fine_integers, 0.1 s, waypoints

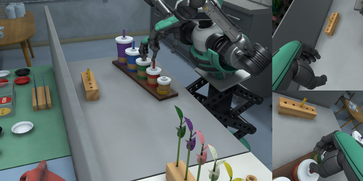R 443 42 950, 0 -2 -100, 74 -67 1, 29, tips 15 25 124, 21 68 125, 4 69 126, -12 69 122, -28 70 109. L 498 352 1115, 1 0 -100, -71 70 -1, 44, tips 15 -17 124, 21 -76 126, 4 -76 125, -12 -77 122, -28 -79 110. Base. Camera 922 1284 1495, -28 -83 -48, -95 32 0
44251,4188,94960,28560,12645,-73,2871,1504,2482,12446,2149,6832,12546,371,6874,12556,-1246,6868,12157,-2778,7009,10949,49751,35165,111535,-12049,28937,-48,4391,1517,-1732,12413,2081,-7622,12556,356,-7624,12536,-1248,-7711,12177,-2757,-7886,10963,0,0,0

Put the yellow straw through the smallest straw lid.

52334,4672,96301,28304,13318,-124,2950,1513,2425,12449,2147,6864,12545,374,6908,12554,-1241,6944,12157,-2704,7179,10876,49861,35313,111314,-12050,28938,7,4447,1496,-1655,12415,2083,-7668,12555,359,-7629,12532,-1246,-7728,12180,-2758,-7902,10962,4,-4,3
